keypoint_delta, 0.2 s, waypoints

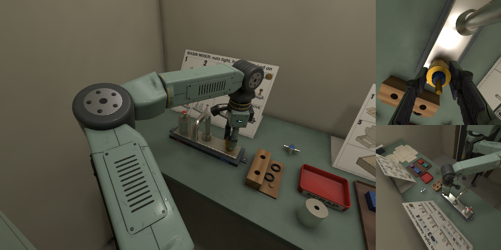R 157 447 455, 0 100 0, 7 0 100, 39. Base. Head 31 40. Camera 523, 0 64 77, 100 0 0

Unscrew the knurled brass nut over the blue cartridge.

R500501500499500486501500515 B500500500
